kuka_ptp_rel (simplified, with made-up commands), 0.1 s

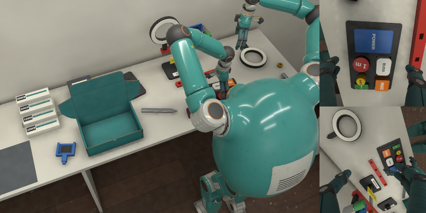R joints 98 63 -59 104 104 -99 -90, 452 -160 245, -1 8 -100, -90 43 4, 99, tips 0 -59 145, 12 57 146, -12 58 147. L joints 125 29 -110 112 -78 52 94, 346 -22 62, 1 0 -100, 100 -9 1, 126, tips 0 83 141, 12 -82 142, -12 -82 142. Torso joints 462. Base. Camera -480 643 1307, 54 -23 -81, -39 -92 0

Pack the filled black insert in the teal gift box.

R: GRIP(99.6)
L: PTP_REL {A1 -0.28, A2 -0.20, A3 -0.26, A4 -0.12, A5 -0.36, A6 -0.24, A7 0.39}
